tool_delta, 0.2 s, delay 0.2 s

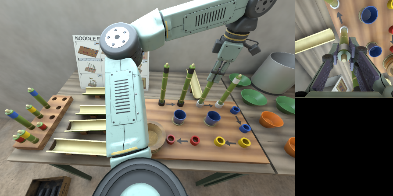R 275 305 396, 0 100 0, -38 0 -93, 19. Base. Head -8 48. Camera 518, 0 74 67, 100 0 0

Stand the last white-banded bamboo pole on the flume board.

R499500518500500500481 B500500500
